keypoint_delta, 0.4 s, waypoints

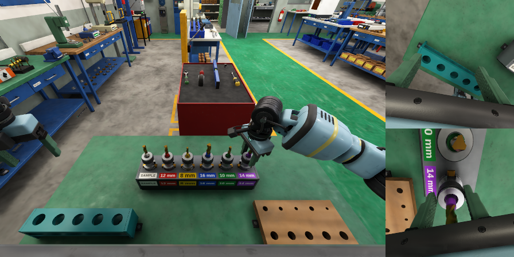R 205 455 345, -1 100 2, -28 -2 96, 46. L -439 340 259, -1 100 1, 94 0 35, 90. Base. Head 0 42. Camera 600, 0 67 74, 100 0 0

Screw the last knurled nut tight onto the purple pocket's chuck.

R501500500502501488499501508 L500500500 B500500500
